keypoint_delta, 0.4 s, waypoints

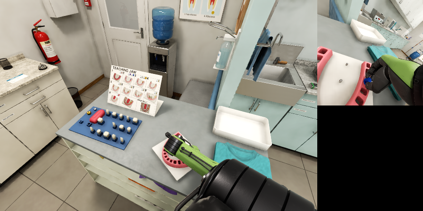R 159 722 383, -1 100 1, 96 0 27, 9, tips 14 34 124, 24 58 125, 6 59 125, -10 42 57. Base. Head -42 42. Camera 782, 0 67 74, 100 0 0

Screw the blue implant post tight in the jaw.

R498500500511501507494500498t503512497i499494498m500492497r500500500 B500500500
